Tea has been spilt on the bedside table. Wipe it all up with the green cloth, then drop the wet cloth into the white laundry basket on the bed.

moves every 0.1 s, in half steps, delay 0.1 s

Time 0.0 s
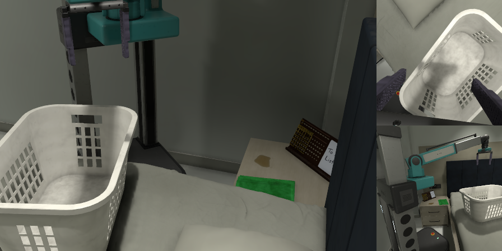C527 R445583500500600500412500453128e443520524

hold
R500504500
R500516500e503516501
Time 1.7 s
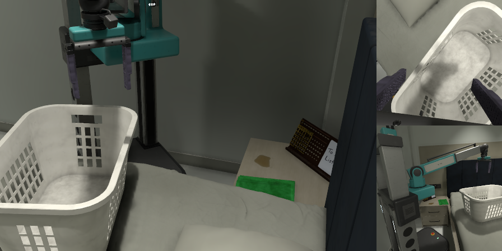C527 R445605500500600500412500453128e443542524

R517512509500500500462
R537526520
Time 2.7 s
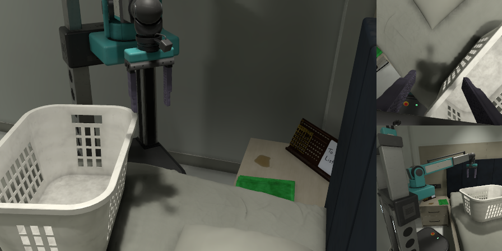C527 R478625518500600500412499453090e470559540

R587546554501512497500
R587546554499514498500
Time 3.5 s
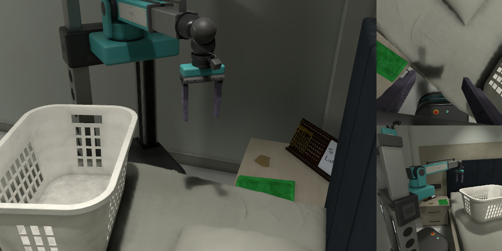C527 R514644541500600500404500473090e501575562

R589538557500516500500
R587538558502514499500
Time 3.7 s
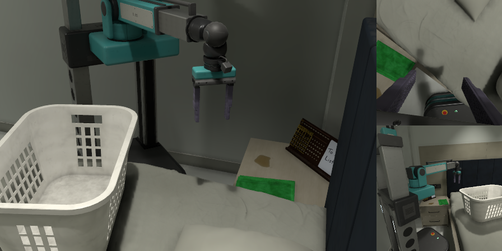C527 R524649547499600500402499478090e509579567

R586540556501514497500
R586542556499514498500
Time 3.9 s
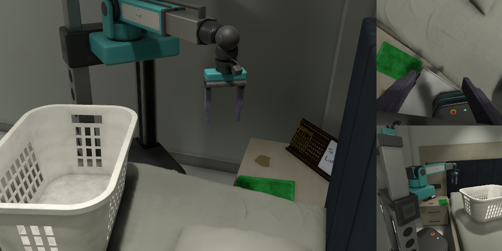C527 R533653553499600500401500484090e517583572

R584546557500516500500
R583550556502516499500
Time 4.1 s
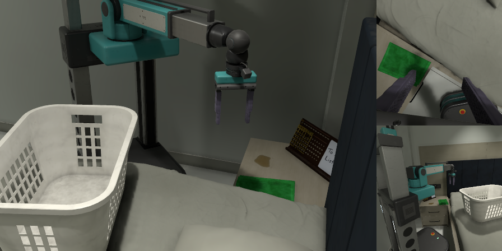C527 R542657560500600499401499489090e524587578

R580558553502514499500
R577562553499514498500
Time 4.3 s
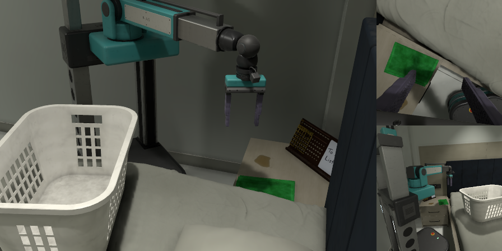C527 R551663565499600500400499495090e532591582

R573568550499514498500
R568574546502516499500
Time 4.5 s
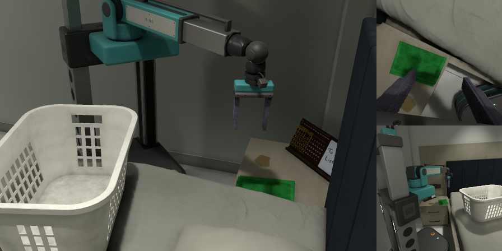C527 R559670571500600499400500500090e539597587

R564580542502516499500
R558586540499514498500
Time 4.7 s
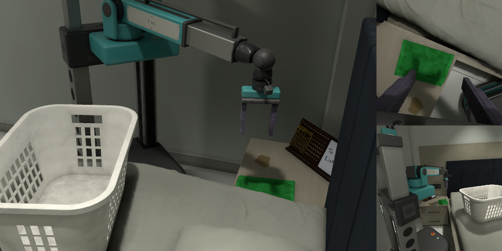C527 R566678576499600500400499506090e546603591

R551590535499514498500
R545596529502514499500
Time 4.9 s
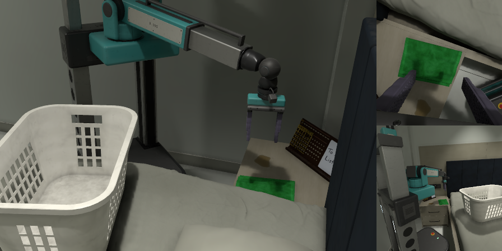C527 R572688580500600499401500511090e552611595

R537602525502512499500
R531604521500510500500
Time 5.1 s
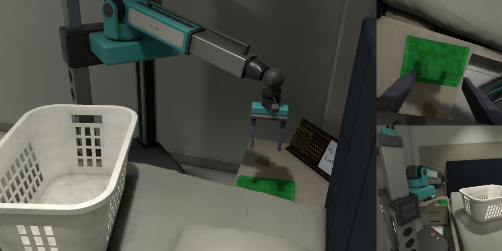C527 R576698583499600500401499517090e556620597

R523606516
R518606511
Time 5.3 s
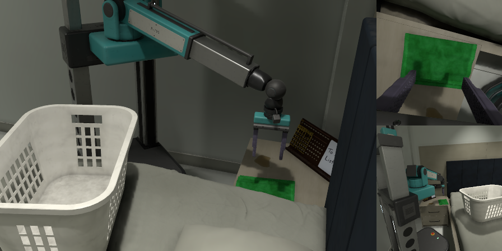C527 R580709585499600500402499520090e560630599

R510596506
R506582503
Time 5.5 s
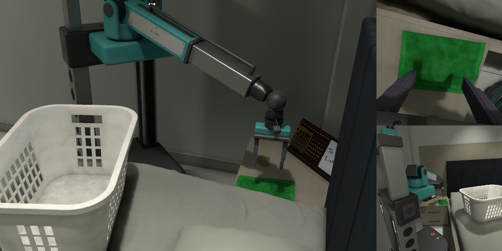C527 R581721586499600500402499520090e562640599

R504566502
R501554502
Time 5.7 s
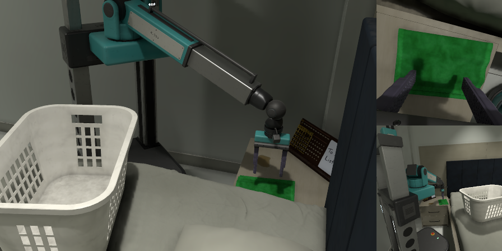C527 R582729586499600500402499520090e563648600

R500538500
R500524500
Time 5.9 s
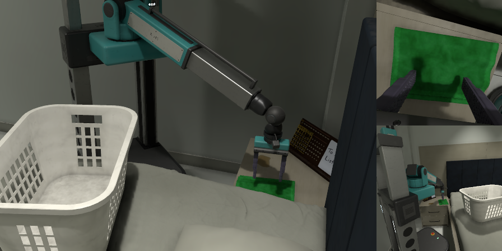C527 R582734586499600500402499520090e563654600

R500512500
hold
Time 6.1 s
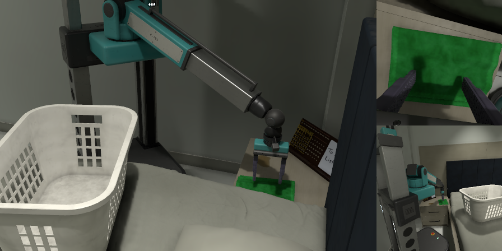C527 R582736586499600500402499520090e563656599

hold
hold
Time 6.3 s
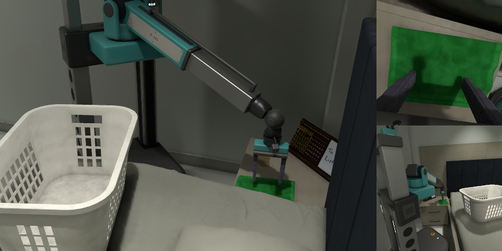C527 R582737586500600500402500520090e563657599

R497506499
R495522499
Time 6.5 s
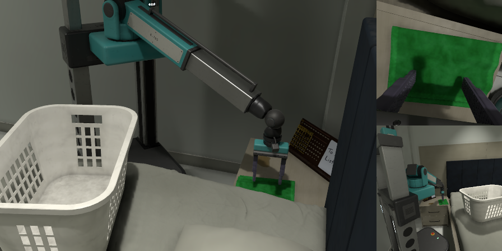C527 R582737586500600500402500520090e563657600

R493532500
R495532499
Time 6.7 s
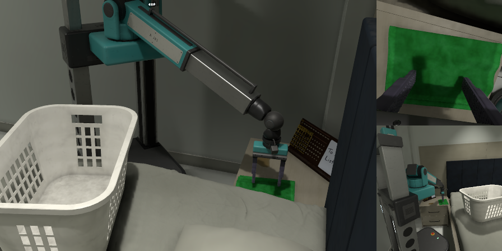C527 R581740586500600500402500520090e563658599

R496524500
R497518499
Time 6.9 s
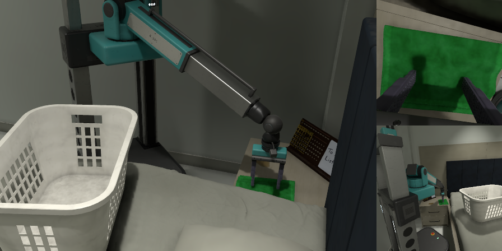C527 R580743586500600500402500520090e562662599

R500514500
R500510500
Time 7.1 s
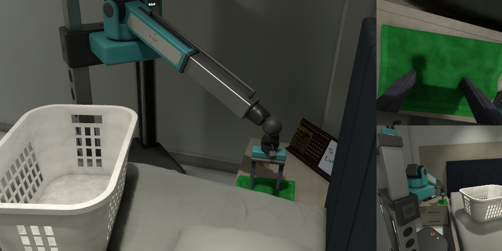C527 R580744586500600500402500520090e562663599

R500506500
R500506500
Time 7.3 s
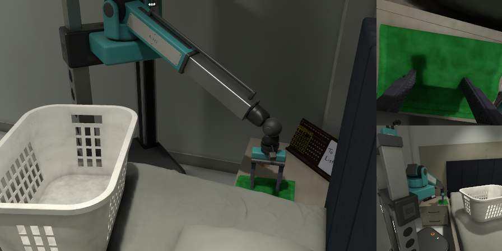C527 R580745586500600500402500520090e562665599

hold
R500504500
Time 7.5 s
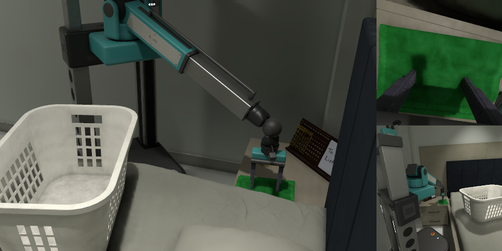C527 R580746586500600500402500520090e562665599

hold
R500506500
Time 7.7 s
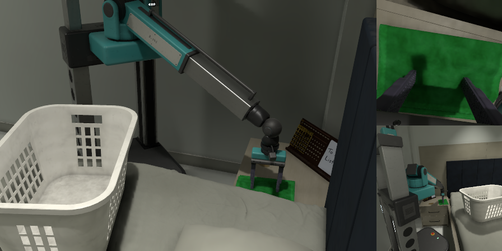C527 R580746586500600500402500520090e562665599

R500506500500500500490
R500504500500498500490
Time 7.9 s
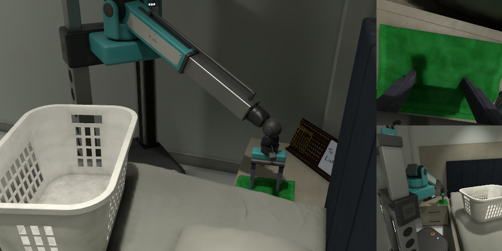C527 R580746586500600500402500520090e562665599

R500504500500498500490
R500506500
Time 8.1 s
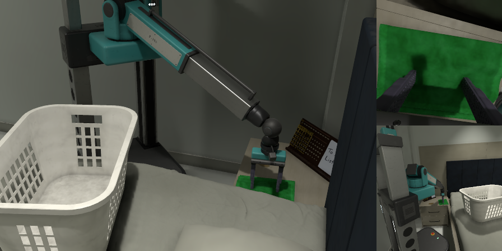C527 R580746586500600500402500519090e562665599

hold
R500506500500498500490
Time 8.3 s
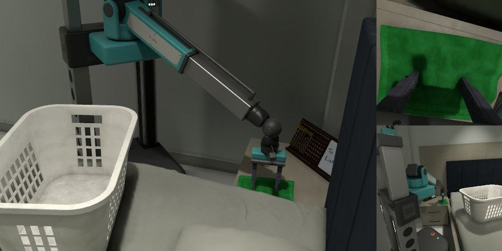C527 R580746586500600500402500519080e562665599

R500506500500498500490
R498504501500498500490
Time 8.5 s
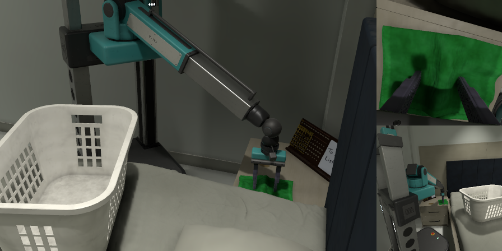C527 R580746586500600500402500518071e562665599

R498506501500498500490
R500506500500498500490
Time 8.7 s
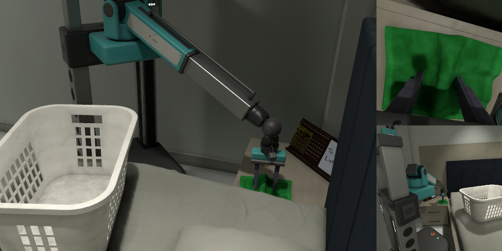C527 R580746586500600500402500518061e562665599

R500506500500498500490
R500506500500498500490
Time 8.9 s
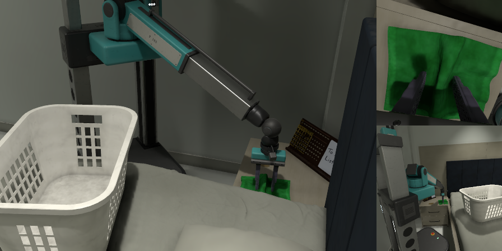C527 R580746586500600499402500517051e562665599

R500506500500498500490
R500506500501498502490
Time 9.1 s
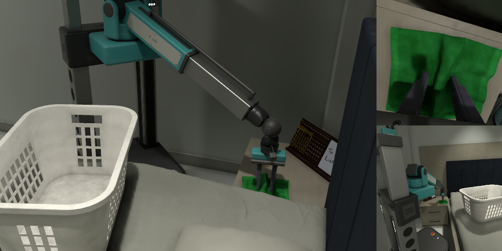C527 R580746586500600499401500517041e562665599

R500504500501500502490
R500506500500500500490
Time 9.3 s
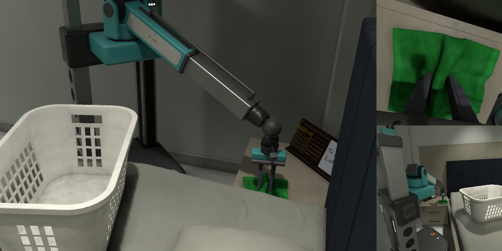C527 R580746586500600500401500516032e562665599

R498506501500500500490
R498506501500500500490
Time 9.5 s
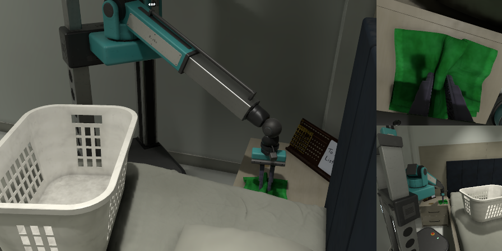C527 R580746586500600500401500516022e562665599

R500506500500500500490
R500506500500500500493
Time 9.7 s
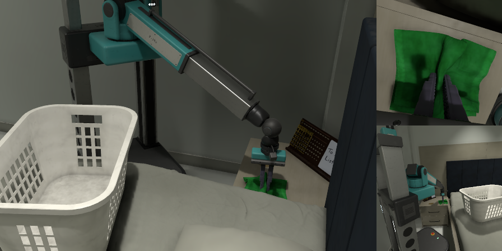C527 R580746586500600500401500516014e562665599

R500506500500500500493
R500506500500500500495
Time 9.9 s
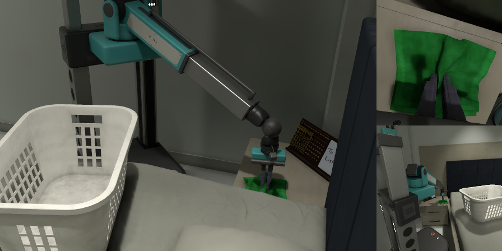C527 R580746586500600499401500516010e562665599

R500506512500500500495
R501506530501500502495
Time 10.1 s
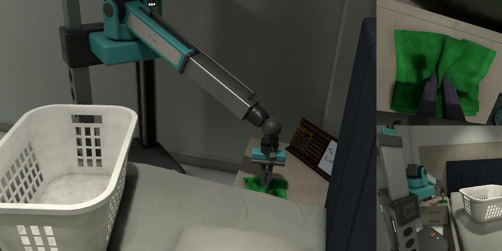C527 R580746586500600499401500517009e562665599

R502506555
R503506572
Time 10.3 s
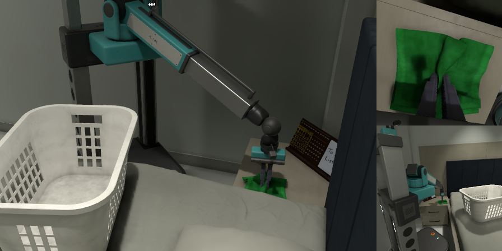C527 R580746590500600499401500517009e562665602

R502504580502498499500
R503506584
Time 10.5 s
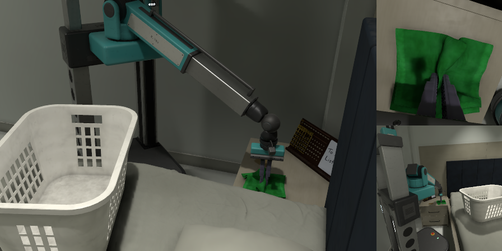C527 R581746599500600499401500516009e562665612

R503506581
R503504577
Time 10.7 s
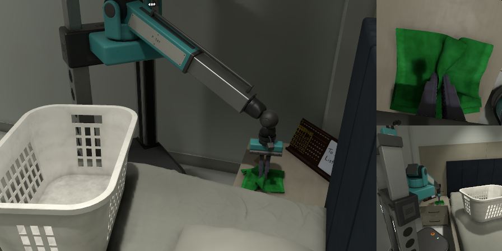C527 R581746606500600499401501516009e562665615

R502506571
R501506562
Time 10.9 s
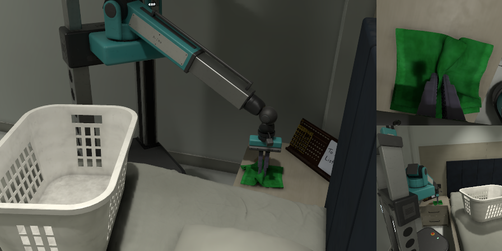C527 R581746613500600499401501516009e562664623

R502506555
R501506550
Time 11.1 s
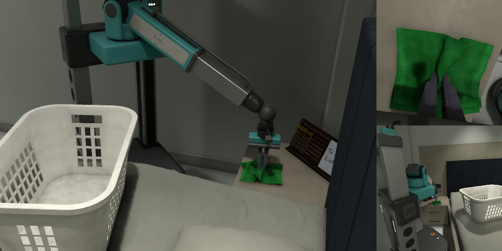C527 R582746619500600499401501516009e562664628

R502504547
R501504546
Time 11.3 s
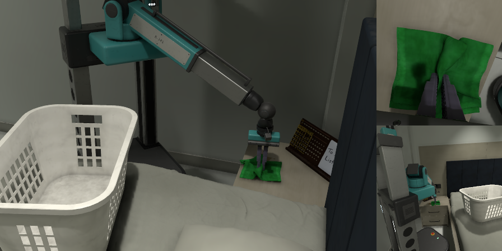C527 R582746624500600499401500516009e562664632

R502506547
R501506546
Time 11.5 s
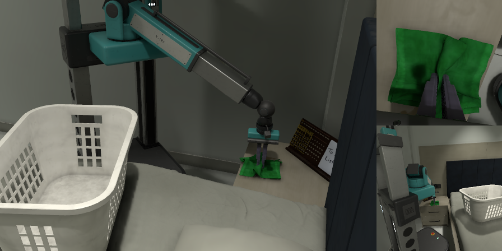C527 R582746628500600499401500516009e561664636

R501504546
R501506546
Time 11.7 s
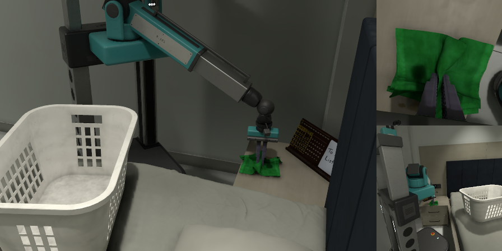C527 R582746633500600499401501516009e561664640

R501506546
R502504547
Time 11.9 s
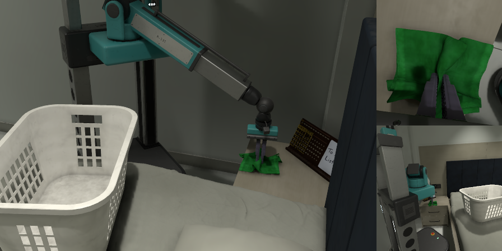C527 R582746637500600499401501516009e561664644

R507506544
R513506543
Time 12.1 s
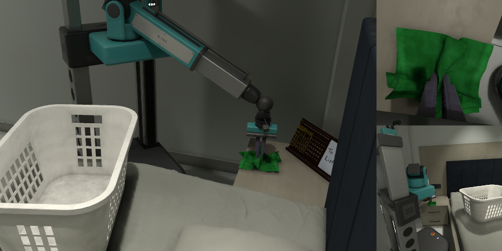C527 R583746642500600499401501516009e562664648

R523506535
R532506528
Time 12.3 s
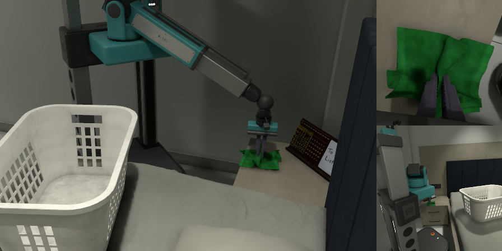C527 R584746646500600499401500516009e563664652

R537504508
R537506488
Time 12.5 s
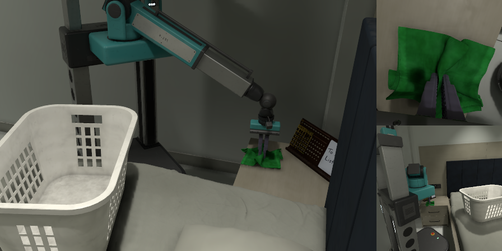C527 R588746648500600500401500516009e566664654

R528506472
R517504462
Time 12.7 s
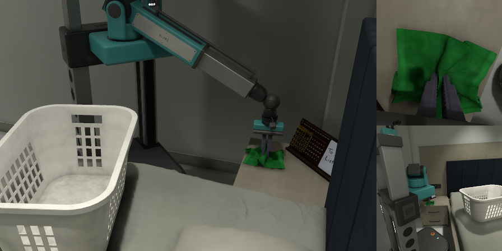C527 R591746646500600500401500516009e569664653

R506504455
R496504454
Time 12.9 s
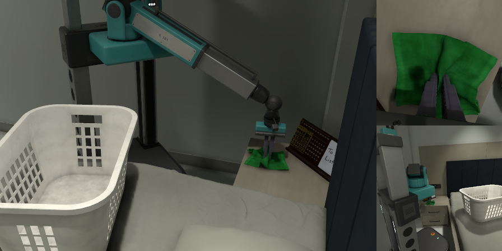C527 R592746642500600500401500516009e571664650

R487504457
R478504462
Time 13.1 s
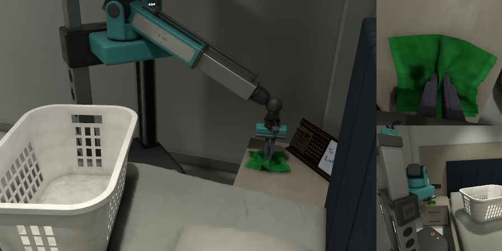C527 R592746638501600501401500516009e571664646

R469504474
R460506486
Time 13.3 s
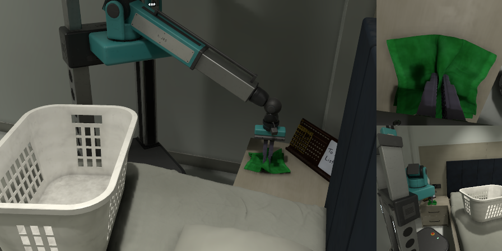C527 R589746635501600500401501516009e569664642

R460504507
R465504527
